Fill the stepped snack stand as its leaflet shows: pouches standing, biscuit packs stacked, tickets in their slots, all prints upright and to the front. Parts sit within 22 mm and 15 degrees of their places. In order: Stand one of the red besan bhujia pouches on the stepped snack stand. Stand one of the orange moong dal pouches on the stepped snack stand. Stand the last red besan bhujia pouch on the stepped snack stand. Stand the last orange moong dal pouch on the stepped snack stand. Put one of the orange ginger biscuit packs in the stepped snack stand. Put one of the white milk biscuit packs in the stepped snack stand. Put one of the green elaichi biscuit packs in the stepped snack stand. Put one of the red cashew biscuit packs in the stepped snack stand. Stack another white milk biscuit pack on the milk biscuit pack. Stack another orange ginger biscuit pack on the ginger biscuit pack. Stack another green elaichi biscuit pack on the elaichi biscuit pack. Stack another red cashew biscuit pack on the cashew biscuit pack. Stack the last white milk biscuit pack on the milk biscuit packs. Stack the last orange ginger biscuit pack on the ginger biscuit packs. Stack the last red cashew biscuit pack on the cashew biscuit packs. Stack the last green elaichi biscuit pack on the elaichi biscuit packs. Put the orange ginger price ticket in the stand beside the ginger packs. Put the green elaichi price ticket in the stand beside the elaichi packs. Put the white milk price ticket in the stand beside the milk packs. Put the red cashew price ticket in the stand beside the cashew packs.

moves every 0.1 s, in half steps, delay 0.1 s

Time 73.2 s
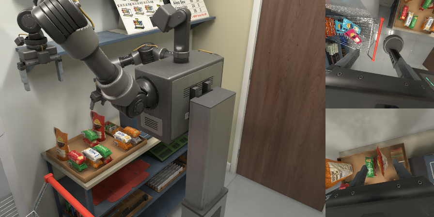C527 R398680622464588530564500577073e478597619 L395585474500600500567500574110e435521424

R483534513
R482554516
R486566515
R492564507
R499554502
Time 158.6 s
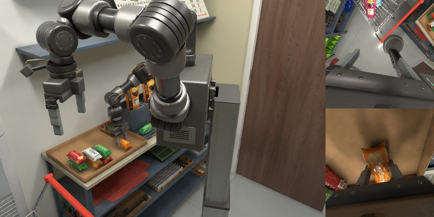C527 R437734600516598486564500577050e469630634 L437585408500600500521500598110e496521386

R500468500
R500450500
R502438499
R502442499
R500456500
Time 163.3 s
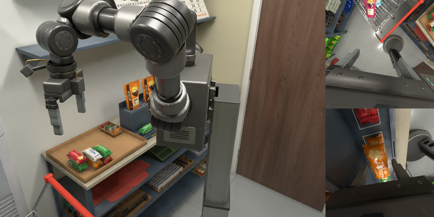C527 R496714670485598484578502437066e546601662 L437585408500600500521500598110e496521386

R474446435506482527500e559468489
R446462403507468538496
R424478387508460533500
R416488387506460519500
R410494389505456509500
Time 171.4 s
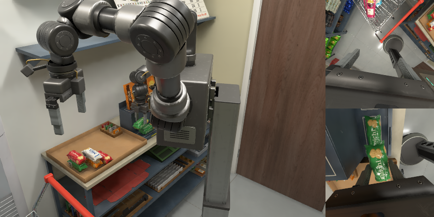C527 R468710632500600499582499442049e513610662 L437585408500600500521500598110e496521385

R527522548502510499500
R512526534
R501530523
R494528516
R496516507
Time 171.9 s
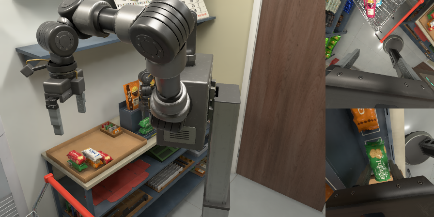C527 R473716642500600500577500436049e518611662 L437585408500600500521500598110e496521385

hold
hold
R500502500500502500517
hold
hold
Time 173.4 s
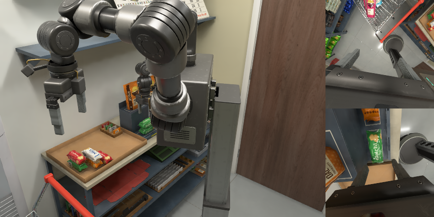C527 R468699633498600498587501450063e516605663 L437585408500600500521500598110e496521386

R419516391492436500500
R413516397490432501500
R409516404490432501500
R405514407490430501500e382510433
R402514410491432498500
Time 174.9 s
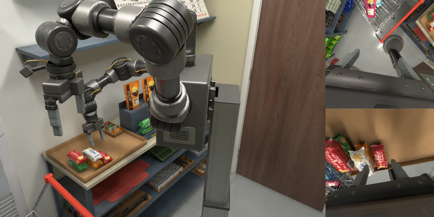C527 R407711571517598487563500578062e444615606 L437585408500600500521500598110e496521386

R500502500
hold
hold
hold
hold
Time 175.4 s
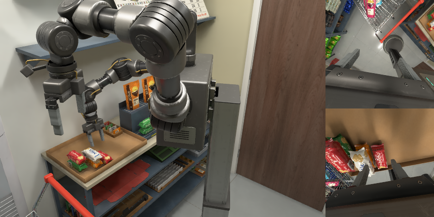C527 R407711571516598487563500578062e444615606 L437585408500600500521500598110e496521386

hold
hold
R513506496500502500500
R527516492
R538526489500504500500
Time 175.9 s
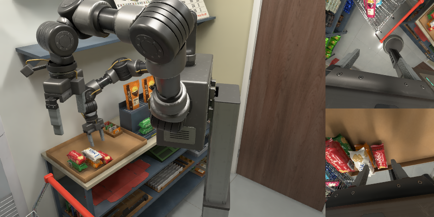C527 R408712571516598487563500577062e444615607 L437585408500600500521500598110e496521386

R540532488
R531540493
R516540497
R504538499
R499532498
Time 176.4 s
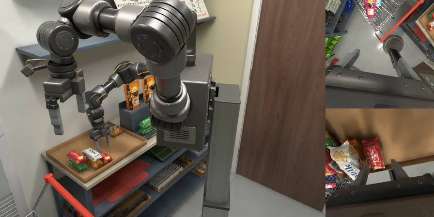C527 R416720568516598486565500576062e447622610 L437585408500600500521500598110e496521386

R496522493
R490510488
R493508492
R498510499
R509508510
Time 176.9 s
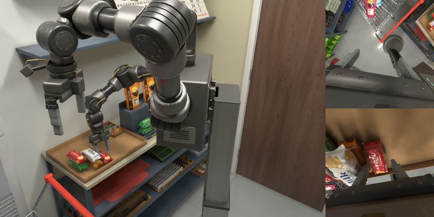C527 R415726567516598486565500576062e446625606 L437585408500600500521500598110e496521386

R516502518e506494519
R513500517
R504498507
R496498493
R489500484
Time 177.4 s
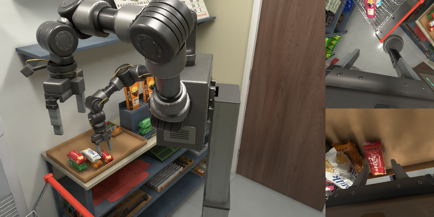C527 R417727569515598486565501576063e448625609 L437585408500600500521500598110e496521385

R490512488
R494524495
R500520500
hold
hold
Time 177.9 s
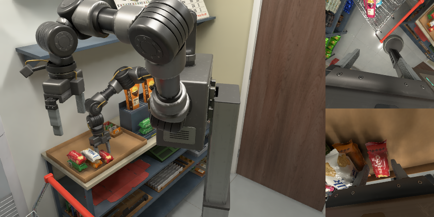C527 R415730567516598486565500576062e447627605 L437585408500600500521500598110e496521385

R500498500500500500463
hold
hold
hold
hold
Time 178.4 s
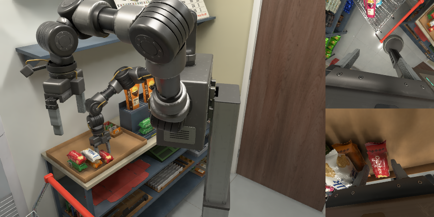C527 R415730567516598486565500576062e447627605 L437585408500600500521500598110e496521385

hold
hold
hold
R500498500
R500486500
R500470500
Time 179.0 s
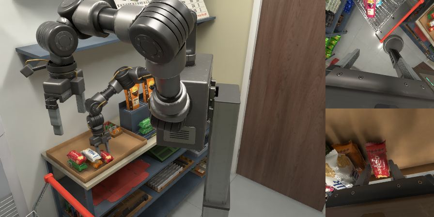C527 R415730567516598486565500576050e447627605 L437585408500600500521500598110e496521385

R500450500
R502438499
R500440500
R502458501
R500476500
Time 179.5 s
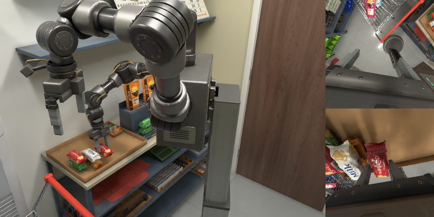C527 R415718567515598486565501576050e447620610 L437585408500600500521500598110e496521385

R500492500
hold
hold
hold
R509482508
R518464520500496500500
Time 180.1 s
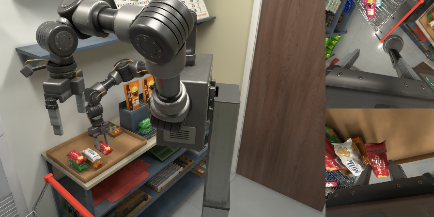C527 R415715567516598486565500576050e447618610 L437585408500600500521500598110e496521385

R540458544500488500500
R564464568500480500500
R580472587500474500500
R591478596499470498500e561470586
R591482596499468498500e566472580
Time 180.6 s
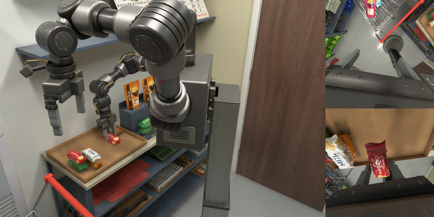C527 R430706583517598489552500585050e458610631 L437585408500600500521500598110e496521385

R592484598499466498500e574472578
R589484596499464498500e578474573
R588482597500464500500e585474568
R586482599500462500500e592476564
R587482601502460499500e594478557
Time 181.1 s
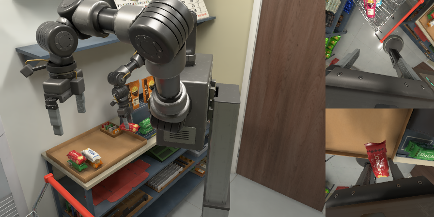C527 R451702606520598494526501597050e475604647 L437585408500600500521500598110e496521385

R587482603502458499500e599478552
R585482602499458498500
R583484603499458498500
R580488601500460500500
R585496604502458499500
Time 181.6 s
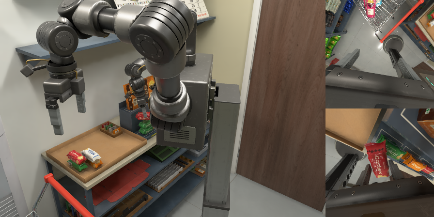C527 R473697633520598502489501599050e502599660 L437585408500600500521500598110e496521385

R583500603502458499500
R583504604502460499500
R580506601500462500500
R583508603500462500500
R580508601501464502500
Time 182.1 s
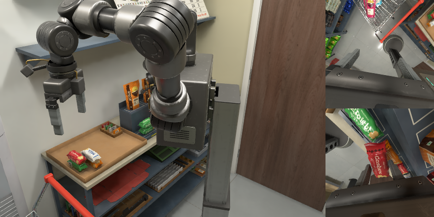C527 R495698660519598509454501589050e533600664 L437585408500600500521500598110e496521385

R581508603502466501500
R579508604502468499500
R575516605502468499500
R565530599500472500500
R540546578502480501500
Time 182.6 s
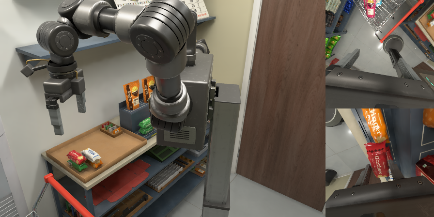C527 R518701689515598514428501569050e555601660 L437585408500600500521500598110e496521385

R517556556502490501500
R499552532502496499500
R493544517
R490536509
R490530509
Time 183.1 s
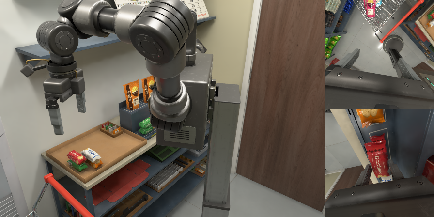C527 R522713700514598516423501564050e547602662 L437585408500600500521500598110e496521385

R493518506
hold
hold
hold
hold
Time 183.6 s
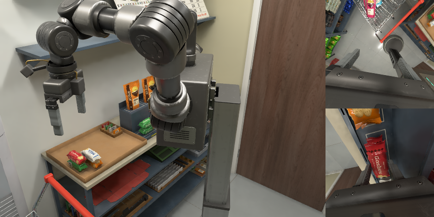C527 R521717701514598516423500564050e543604663 L437585408500600500521500598110e496521385

R498502501500500500516
hold
hold
R500502500
R499490498
R499468498
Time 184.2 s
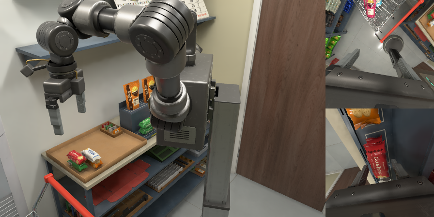C527 R521718702514598516423500564066e542604663 L437585408500600500521500598110e496521385

R499446498
R501430498
R493426475499504502500
R478430440497514503500
R460448408495520504500
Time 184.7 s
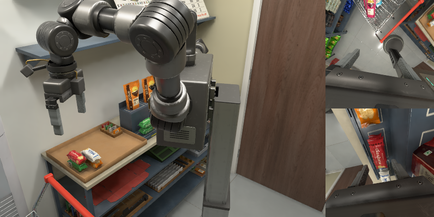C527 R520704700513598516424500565066e553601661 L437585408500600500521500598110e496521385

R442474390495524504500
R430494385495528504500
R419502384493530504500
R412502387493532506500
R410502387493534506500
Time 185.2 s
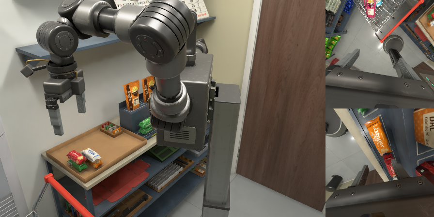C527 R503697670511599509442499581066e546600662 L437585408500600500521500598110e496521385

R411502391494536508500
R410502389493536511500
R411500391495536510500
R411502391495538510500e394504496
R412502393497538509500
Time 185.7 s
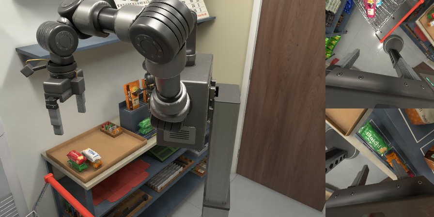C527 R482698645506600503468499595066e528602664 L437585408500600500521500598110e496521385

R410500393497538509500
R412500395497538509500
R410500395499540511500
R408500396502540512500
R409500398501538510500e374506442
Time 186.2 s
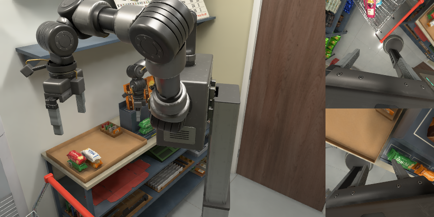C527 R458698617497600500502500600066e497604658 L437585408500600500521500598110e496521386

R408500400501536510500
R404500402501536510500e379498417
R404502402503536510500e380488405
R402500404503534510500
R402498402503532510500e399484386
